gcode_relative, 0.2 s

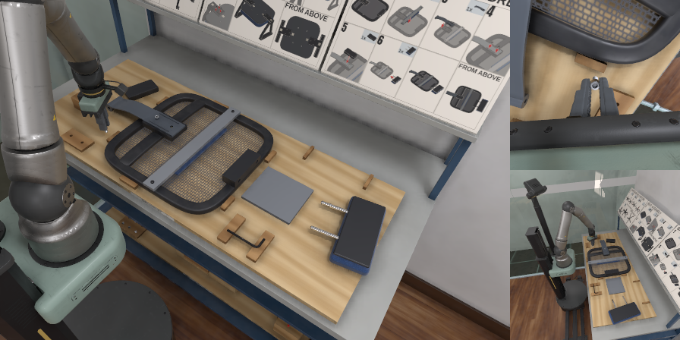R 358 228 819, 0 0 -100, -88 -47 0, 10. Base. Camera -154 -607 1628, 58 34 -74, 55 -83 5

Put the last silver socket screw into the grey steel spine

G91 G1 X19.0 Y-24.7 Z23.3 A0.2 B0.4 C19.7 S0.0
